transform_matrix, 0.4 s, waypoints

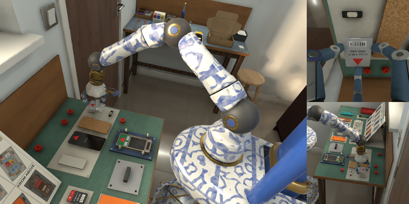R 639 -59 57, 12 -1 -99, 34 94 4, 61, tips 0 -39 146, 34 19 146, -32 19 146. Base. Camera 213 526 737, 18 -72 -66, -93 -35 13
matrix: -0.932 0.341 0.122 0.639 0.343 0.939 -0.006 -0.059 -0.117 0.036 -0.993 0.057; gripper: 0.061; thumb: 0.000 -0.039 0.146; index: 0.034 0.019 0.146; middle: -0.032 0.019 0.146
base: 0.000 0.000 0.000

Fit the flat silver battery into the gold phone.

matrix: -0.875 0.315 0.368 0.490 0.340 0.940 0.002 -0.011 -0.345 0.127 -0.930 0.077; gripper: 0.046; thumb: 0.000 -0.030 0.144; index: 0.023 0.011 0.143; middle: -0.023 0.014 0.143
